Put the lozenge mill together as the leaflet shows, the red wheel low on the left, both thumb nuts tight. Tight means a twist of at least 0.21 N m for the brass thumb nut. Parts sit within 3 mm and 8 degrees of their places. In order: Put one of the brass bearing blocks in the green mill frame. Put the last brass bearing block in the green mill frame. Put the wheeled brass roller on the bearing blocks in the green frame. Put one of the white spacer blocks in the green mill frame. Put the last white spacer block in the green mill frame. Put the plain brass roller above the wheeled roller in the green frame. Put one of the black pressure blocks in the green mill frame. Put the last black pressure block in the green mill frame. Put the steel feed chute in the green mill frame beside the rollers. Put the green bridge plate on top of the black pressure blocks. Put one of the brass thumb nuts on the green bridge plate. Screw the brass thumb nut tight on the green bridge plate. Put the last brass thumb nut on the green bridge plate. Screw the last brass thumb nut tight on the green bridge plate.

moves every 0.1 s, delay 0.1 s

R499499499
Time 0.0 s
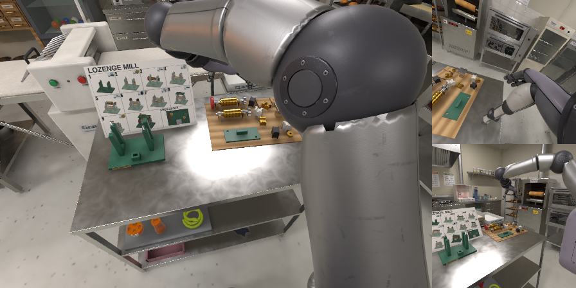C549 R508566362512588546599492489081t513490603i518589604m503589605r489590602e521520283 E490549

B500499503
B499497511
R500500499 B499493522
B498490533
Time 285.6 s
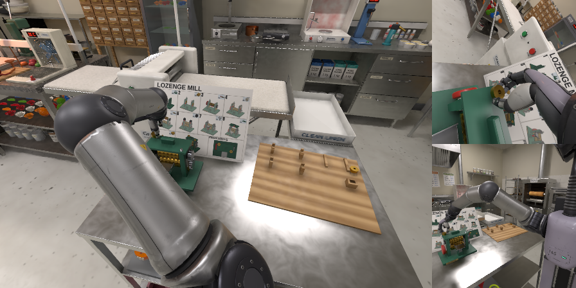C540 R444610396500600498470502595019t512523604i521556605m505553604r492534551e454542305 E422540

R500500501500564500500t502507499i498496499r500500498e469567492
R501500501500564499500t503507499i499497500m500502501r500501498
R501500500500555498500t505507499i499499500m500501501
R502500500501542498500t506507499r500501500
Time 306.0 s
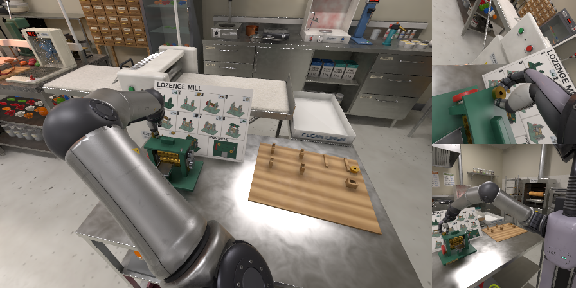C540 R444610395499600500472500596019t507524604i521555605m506556605r491534550e454541303 E422540

Rt514535482i496482493r500501498
hold
R503498499500502500500t516534483i497484494m497482492r500501498
Rt517534483m497483492
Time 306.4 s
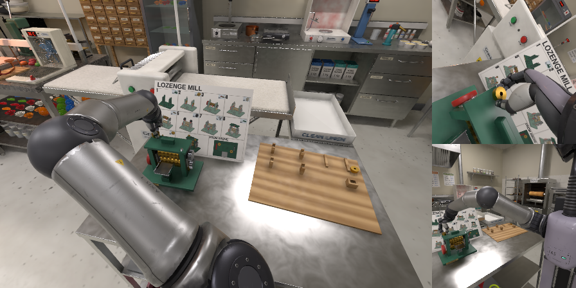C540 R443610395500600500486500599018t505524603i520554605m507556605r491535548e450545301 E422540

Rt518533484m498483493
Rm500484493
hold
R501498499500504500500t517532484m501485494
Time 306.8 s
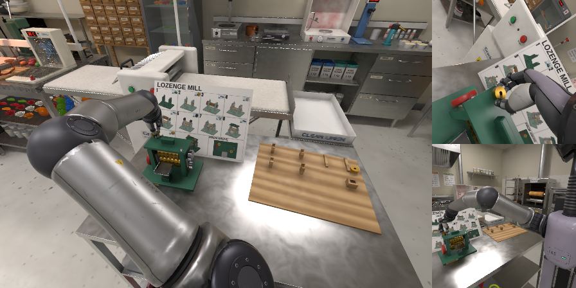C540 R444610395500600500486500599018t507524604i522554605m503555605r491536547e450545301 E422540

R501498499500511500500m501486494
R499498499500516500500i495482493m501489495
R499498499501519500500t515531485e483524492
R499499499501517500500t516530486m501491496
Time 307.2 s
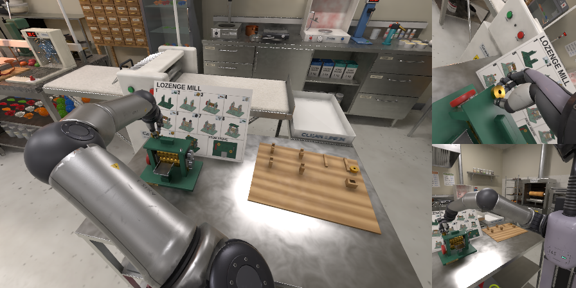C540 R444610395500600499495501600017t509525604i523556605m504553604r491536547e447548300 E422540

R499499499500513500500
R499498499500509500500
Rt517530486
Rt518530486
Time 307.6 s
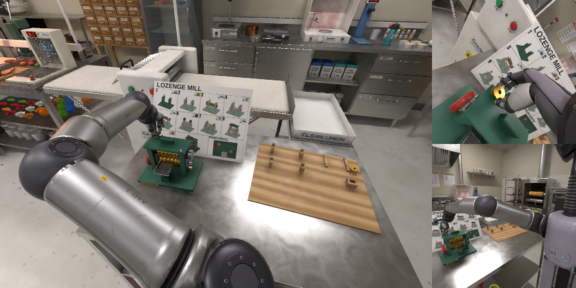C540 R444610395500600500510500599018t508525604i522556605m505553604r491536547e443553298 E422540

Rt516529486m499494498
R494499500500501500500t514530485m499496498
hold
hold
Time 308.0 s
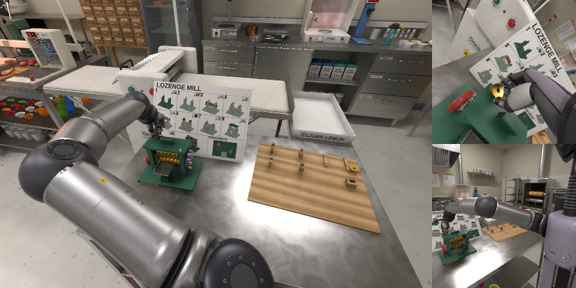C540 R445610395500600500512500599015t512525604i520557605m504549603r491536547e443554298 E422540

hold
Ri497480492m500497499
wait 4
Rt515531484i497479492m500498499
hold
hold
Rt515530485m501499500
hold
Rt512526488i496482493
Rt506511497i498492498m500499500
Rt500499500i501500500m499500500
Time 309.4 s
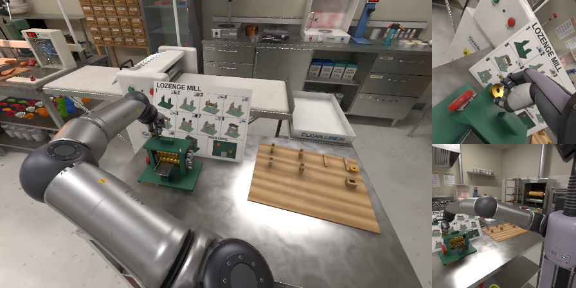C540 R445610395500600500513500599015t512525604i521556605m505549603r491536547e442554298 E422540

Rt500498500i501502500m499502500
R495499499t502498500i501503500m500503500
Rt503498500i500504500m500504500
Rt504491500i500509500m500512501r500499503
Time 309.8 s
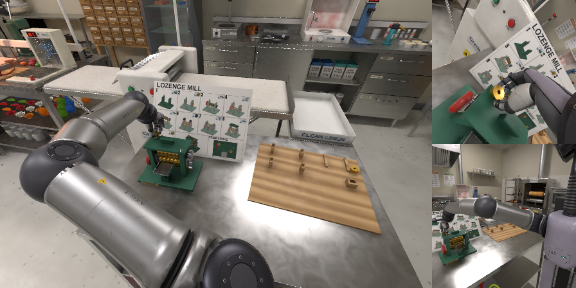C540 R444610395500600500513500599021t508521604i521558605m504551603r491536547e443555298 E422540

Rt504491500i499506500m501514501r500498505
Rt502493500i499503500m501513501r500498506
Rt501498500m501504501r500499505
Rt500501500
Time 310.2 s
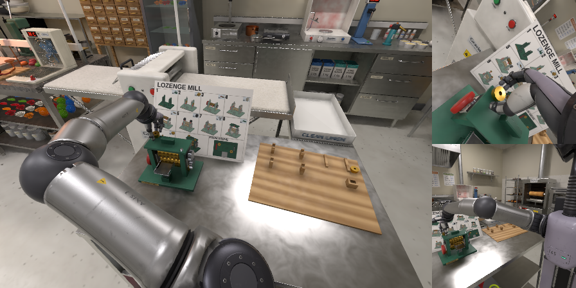C540 R444610395500600500513500599041t513512604i520566605m505566605r491534551e443555298 E422540

Rm500498500r500500502
hold
hold
R500498499500482500500
R499498499500466500500e526463513
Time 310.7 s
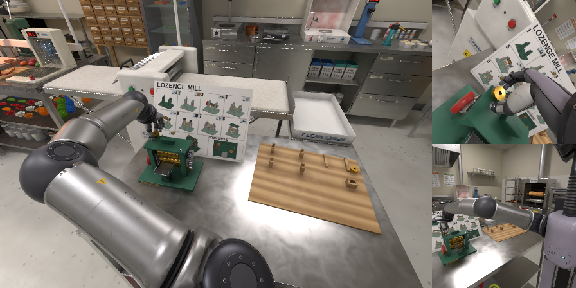C540 R444610395500600500513500599040t513513604i520565605m505565605r491534555e443555298 E422540

R500498499501461501500
R500498498501468501500
R500498498501481501500
hold
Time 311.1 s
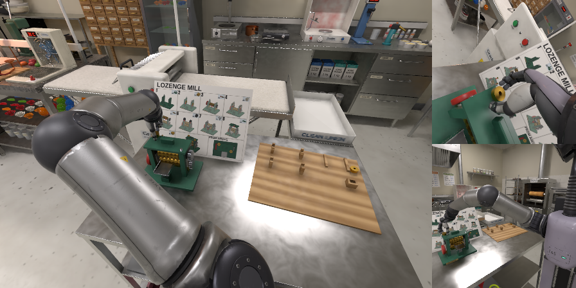C540 R443610395500600500476500597040t513513604i520565605m505565605r491534555e452543302 E422540

hold
R500499499500500500500
hold
Rt500504500i500495500m500496500
R500499499t500512500i500488500m500488500
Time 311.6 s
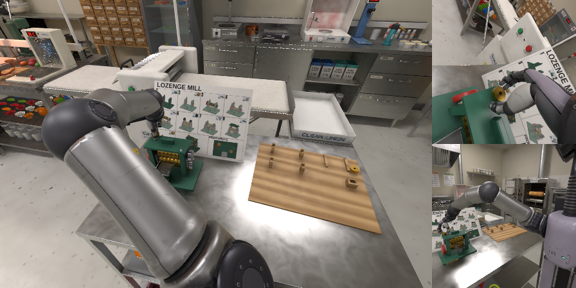C540 R443609395499600500469500595040t513513604i520565605m505565605r491534555e455540304 E422540

Ri500488500
Rt500510500i500494500
Rt500505499i499496499m500498499
Rt502521493i498488496m500491496r500500498
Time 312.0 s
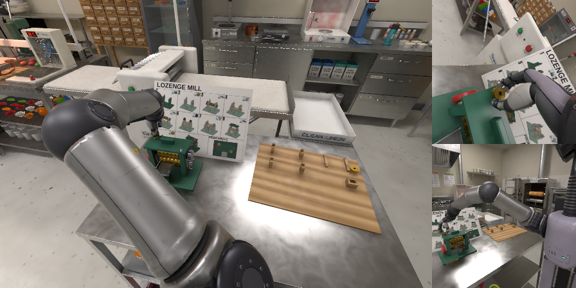C540 R443609395500600500469500595022t512521605i520556606m505556605r491534555e454541304 E422540

Rt504534484i497481492m499484492
Rt505538480i497479491m499482491r500500497
R500499499500501500500t506538480i497477491m499481491
R500499499500509500500r500500498
R499499499500517500500r500500498
R500499500500524499500t507536481i490485493r500500498
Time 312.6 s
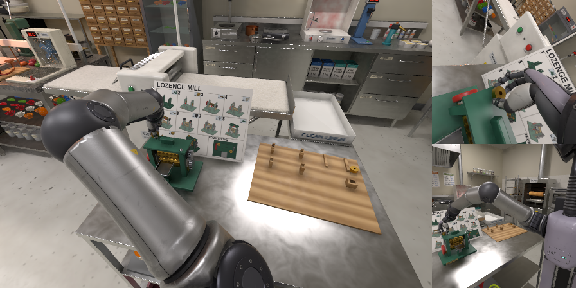C540 R443610395499600500472500596016t511524604i527549604m501554604r491534552e454541303 E422540

R501499501500526499500t509534484i491487495r500501498
R502499501500526499500t511531486i492488495m504482492r500501498e477533490
R504499501501524500500t514529488i494488495m504483493r500501498
R504499501501518500500t516527489i494489495m503484494
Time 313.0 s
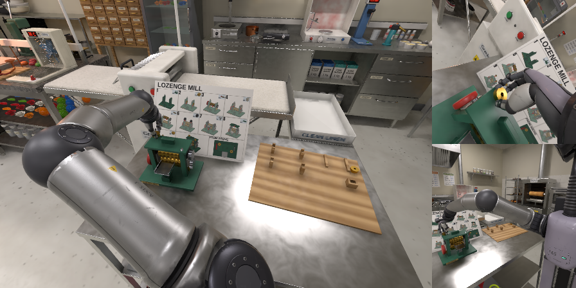C540 R443610395500600500498500600017t504524603i523549605m501557605r491535549e447549300 E422540

R504499501500511500500t516526490i494490496m501485494r500501499
Rt508523491i496492497m501482493r500501499
Rt507527488i497491496m501480491
Rt498519491i498491496m500478489
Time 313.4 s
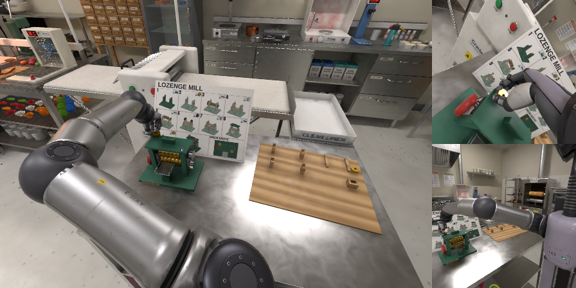C540 R442610396500600500512500599007t520532602i519546604m504557605r491536547e444555298 E422540

Rt495519491i498490496m500481492
Rt494511496m498485494
Rt492507498i499492497m496489496
R507498494t493503499i499494498m498490496
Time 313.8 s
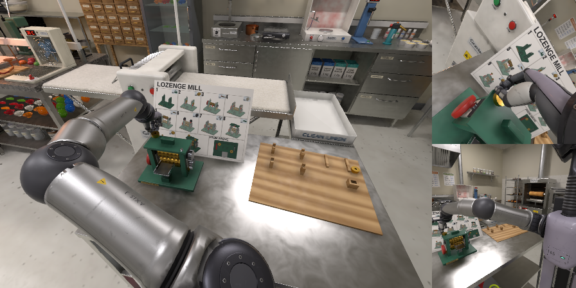C540 R442610396499600500513500599000t523542598i519546604m507552604r491536547e444555297 E422540

Rt493490503i500504500m499499498r500499503
Rt491476506i501515501m500509500r500500506
Rt490471506i501517501m500512500r500498507
Rt489467506i500515501m499512500r500499506
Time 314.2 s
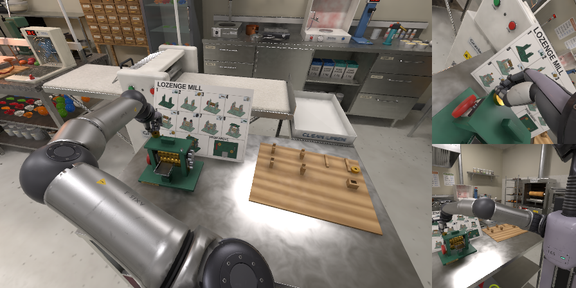C540 R443609396499600500514500599000t524541598i519551604m506555605r491535550e444555297 E422540

Rt484466504i500507500m500506500
Rt482463503
Rt480460501m500499500
Rt478461499
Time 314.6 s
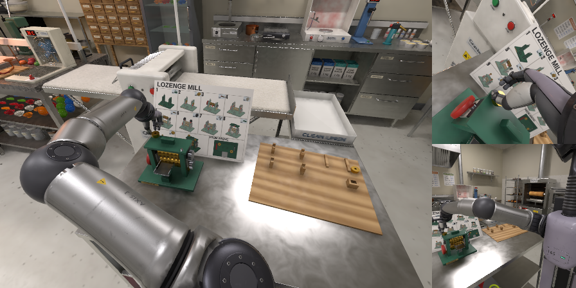C540 R443609396499600501514499599023t524530601i520565605m505566605r491534556e444555297 E422540

Rt487481498
Rt503509501
Rt508516503
Rt507515502
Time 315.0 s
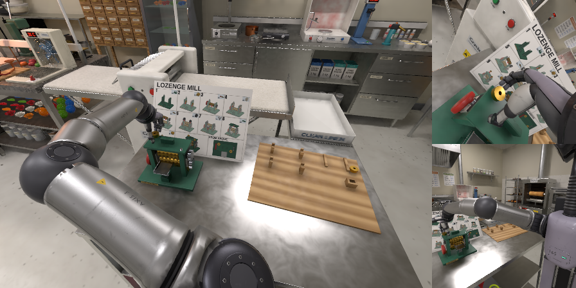C540 R443609396500600500514500599055t505498602i520565605m505565605r491534556e443555298 E422540

hold
hold
Rt501502500
hold
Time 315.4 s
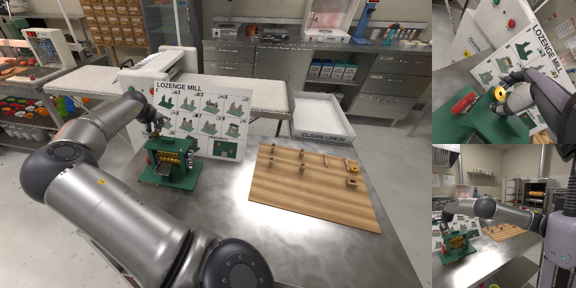C540 R443610396500600500514500599040t512513604i520565605m505565605r491534556e443555298 E422540

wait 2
R501498499501486500500
R501498499501473500500
R502498499501468500500e525464513
R502499498501472500500
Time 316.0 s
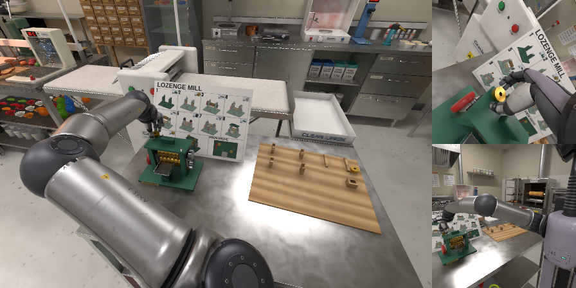C540 R444609396500600500501500600039t513513604i520565605m505565605r491534556e446550299 E422540

R501499498500482500500
R500499499500492500500
hold
R500499499
